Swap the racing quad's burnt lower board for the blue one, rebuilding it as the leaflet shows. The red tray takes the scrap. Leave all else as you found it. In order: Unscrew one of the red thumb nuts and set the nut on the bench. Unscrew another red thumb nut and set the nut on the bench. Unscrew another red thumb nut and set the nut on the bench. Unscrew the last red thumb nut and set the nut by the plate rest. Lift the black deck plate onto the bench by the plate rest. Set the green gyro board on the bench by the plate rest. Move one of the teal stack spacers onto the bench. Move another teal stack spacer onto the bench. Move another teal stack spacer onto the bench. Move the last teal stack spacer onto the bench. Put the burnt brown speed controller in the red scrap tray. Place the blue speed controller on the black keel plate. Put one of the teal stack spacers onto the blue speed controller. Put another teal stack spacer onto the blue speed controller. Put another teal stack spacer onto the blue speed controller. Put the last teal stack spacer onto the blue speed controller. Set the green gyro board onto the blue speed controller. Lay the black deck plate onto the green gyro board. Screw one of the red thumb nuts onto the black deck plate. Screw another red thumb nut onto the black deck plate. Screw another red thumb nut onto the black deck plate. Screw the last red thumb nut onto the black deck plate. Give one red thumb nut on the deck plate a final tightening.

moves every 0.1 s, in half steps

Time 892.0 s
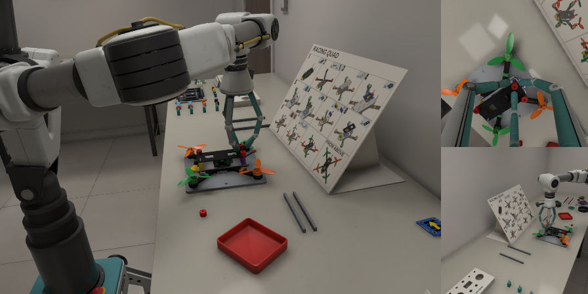C525 R509595448500600500543500410021t500483699i515509700m485508699e475522366

R498498502502650500500
R498498502500650500500e497490497
R498498502500650500500
R498496502500652502500e497482503
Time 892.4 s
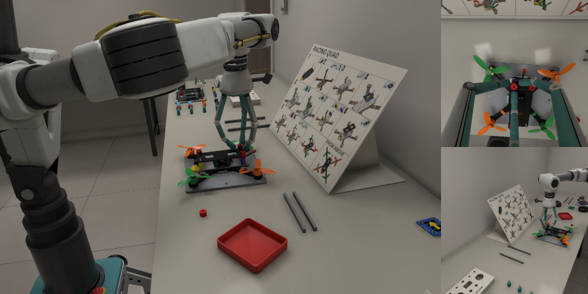C525 R509595448500600501458500409021t500483699i515509700m485508699e474520365

R497498503500652502500
R498498502500652500500
R498498502500650500500
R498498502500650500500e496482501
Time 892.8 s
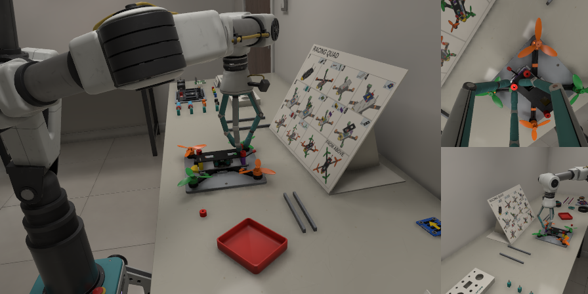C525 R509595448500600500403500476021t500483699i515509700m485508699e474517366

R498498502500650500500
R500496502500652500500
R498498502500652502500
R498498502500652502500e495482503
